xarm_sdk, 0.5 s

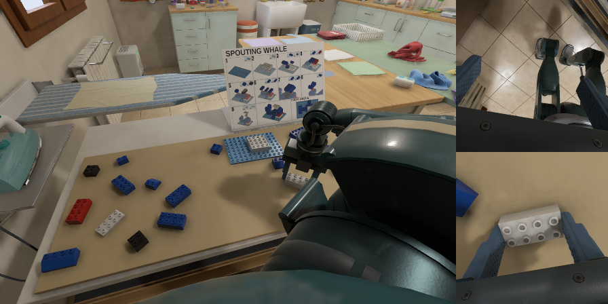R 215 -472 853, 1 1 -100, -94 -33 -1, 63. L 301 282 1125, 0 0 -100, 0 -100 0, 110. Base. Head -45 43. Camera 88 -59 1311, 52 -52 -68, -71 -71 0
right.set_servo_cartesian([215.2, -472.1, 852.8, -179.5, 0.3, -70.7])
right.set_gripper_position(487)
left.set_servo_cartesian([300.6, 281.9, 1125.3, 180.0, 0.0, 0.0])
left.set_gripper_position(850)
base.move(0.0, 0.0, 0.0)
head.move(-45.1, 42.6)

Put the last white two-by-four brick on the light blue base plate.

right.set_servo_cartesian([215.5, -471.9, 873.0, -179.5, 0.3, -70.7])
right.set_gripper_position(398)
base.move(0.0, 0.1, 0.0)
